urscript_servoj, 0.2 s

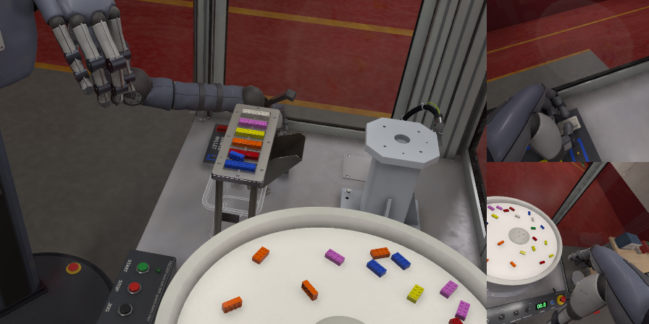R joints 118 10 -80 65 -102 94 -126, 610 -10 1381, 0 0 -100, 100 0 0, 96, tips 15 -12 123, 21 106 124, 4 106 125, -13 107 122, -28 104 102. L joints 4 20 57 63 -26 -50 92, 269 758 747, 35 26 -90, 61 -79 0, 1, tips 17 -35 106, 18 -59 108, 6 -43 73, -10 -40 65, -21 -39 59. Torso joints 783. Base. Camera 1146 -297 1721, -55 56 -62, 68 73 6
servoj([2.0630, 0.1756, -1.3908, 1.1332, -1.7726, 1.6431, -2.2052]) # right
rq_move(0) # right
set_thumb([0.015, -0.012, 0.123]) # right
set_index([0.021, 0.106, 0.124]) # right
set_middle([0.004, 0.106, 0.125]) # right
set_ring([-0.013, 0.107, 0.122]) # right
set_little([-0.028, 0.104, 0.102]) # right
servoj([0.0689, 0.3451, 0.9875, 1.0966, -0.4599, -0.8653, 1.5979]) # left
rq_move(253) # left
set_thumb([0.017, -0.035, 0.106]) # left
set_index([0.018, -0.059, 0.108]) # left
set_middle([0.006, -0.043, 0.073]) # left
set_ring([-0.010, -0.040, 0.065]) # left
set_little([-0.021, -0.039, 0.059]) # left
set_torso([0.783])
set_base([0.000, 0.000, 0.0000])

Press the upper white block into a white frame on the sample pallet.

rq_move(254) # left
set_thumb([0.017, -0.038, 0.106]) # left
set_index([0.018, -0.056, 0.108]) # left
set_middle([0.006, -0.044, 0.074]) # left
set_base([0.000, 0.000, 0.0002])
